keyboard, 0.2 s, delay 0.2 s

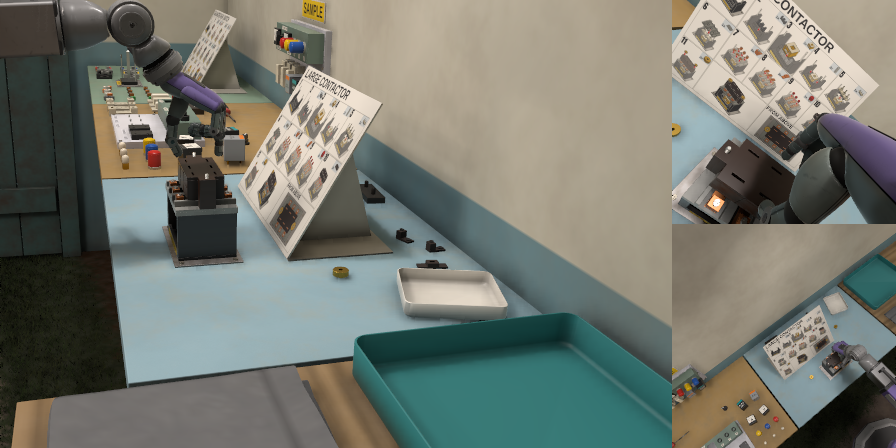R -212 309 1210, -3 100 0, 95 3 32, 31, tips 15 12 122, 15 80 123, 7 36 86, -9 31 78, -18 32 70. Base. Camera 479, 2 34 94, 100 -5 0

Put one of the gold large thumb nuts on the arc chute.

> a6 f2 w43 q7 x8 index 0 -4 0
